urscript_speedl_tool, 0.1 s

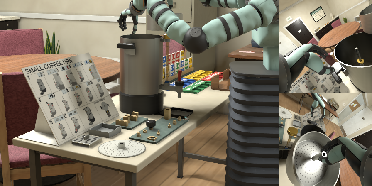R 112 131 1995, 1 100 1, -96 1 -29, 11, tips 13 25 104, 20 48 105, 6 49 105. L -44 177 1802, -2 93 36, 75 25 -61, 41, tips 13 -12 104, 20 -65 105, 6 -66 106. Base. Camera 548, 0 24 97, 100 0 0

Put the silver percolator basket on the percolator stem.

speedl(in_tool([0.087, 0.229, -0.002, 0.00, 0.00, 0.00]), a=5) # right
rq_move(255) # right
set_thumb([0.000, 0.000, 0.000]) # right
set_index([0.000, 0.000, 0.000]) # right
set_middle([0.000, 0.000, 0.000]) # right
speedl(in_tool([0.000, 0.000, 0.000, 0.00, 0.00, 0.00]), a=5) # left
rq_move(126) # left
set_thumb([0.000, 0.000, 0.000]) # left
set_index([0.000, 0.000, 0.000]) # left
set_middle([0.000, 0.000, 0.000]) # left
set_base([0.000, 0.000, 0.00])
